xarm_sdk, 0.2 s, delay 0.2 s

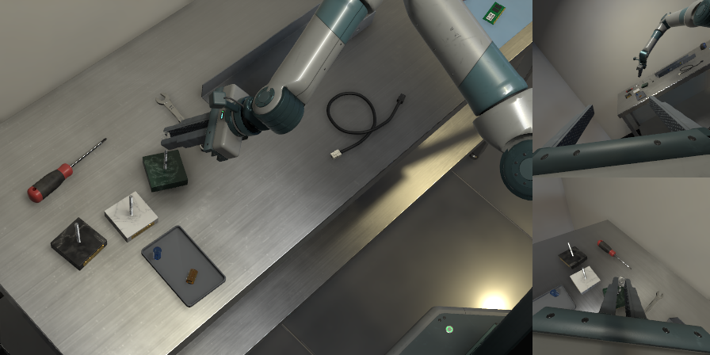R 412 -776 147, 37 -61 -70, -79 -61 11, 15. L 604 48 296, 0 -100 -8, -92 3 -39, 128. Camera 1059 -104 1551, -44 -30 -85, -71 70 12
right.set_servo_cartesian([412.4, -775.8, 147.1, 170.7, -45.2, -45.6])
right.set_gripper_position(98)
left.set_servo_cartesian([603.6, 47.7, 296.1, -101.7, -66.8, -169.1])
left.set_gripper_position(850)

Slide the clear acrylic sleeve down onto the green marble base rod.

right.set_servo_cartesian([406.7, -783.6, 138.4, 180.0, -45.8, -58.4])
right.set_gripper_position(0)
left.set_servo_cartesian([603.9, 47.5, 296.0, -101.6, -66.7, -169.2])
